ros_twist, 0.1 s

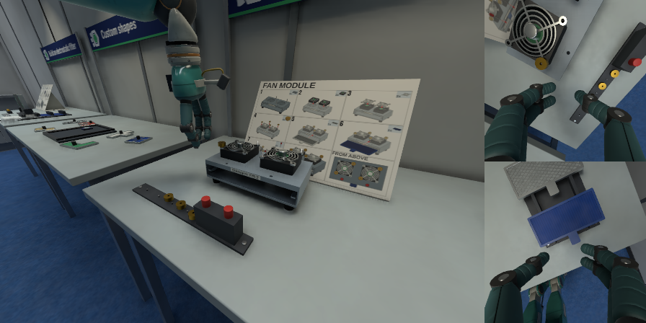R 367 -337 194, 25 -9 -96, -36 -93 -1, 47, tips 0 -33 145, 12 31 146, -12 31 146. L 447 330 140, 11 2 -99, -90 -42 -11, 28, tips 0 23 145, 12 -22 146, -12 -22 147. Base. Head 32 25. Camera 186 49 249, 77 48 -42, 53 -85 0

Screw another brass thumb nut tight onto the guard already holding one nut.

right_twist: {linear: {x: 0.000, y: 0.000, z: 0.000}, angular: {x: 0.00, y: 0.00, z: 0.00}}
right_gripper: {position: 0.048}
right_thumb: {thumb_x: 0.000, thumb_y: 0.000, thumb_z: 0.000}
right_index: {index_x: 0.000, index_y: 0.000, index_z: 0.000}
right_middle: {middle_x: 0.000, middle_y: 0.000, middle_z: 0.000}
left_twist: {linear: {x: -0.071, y: 0.014, z: -0.038}, angular: {x: -0.18, y: -0.12, z: 1.77}}
left_gripper: {position: 0.028}
left_thumb: {thumb_x: 0.000, thumb_y: 0.000, thumb_z: 0.000}
left_index: {index_x: 0.000, index_y: 0.000, index_z: 0.000}
left_middle: {middle_x: 0.000, middle_y: 0.000, middle_z: 0.000}
cmd_vel: {linear: {x: 0.000, y: 0.000}, angular: {z: 0.00}}
head: {pan: 0.00, tilt: 0.00}
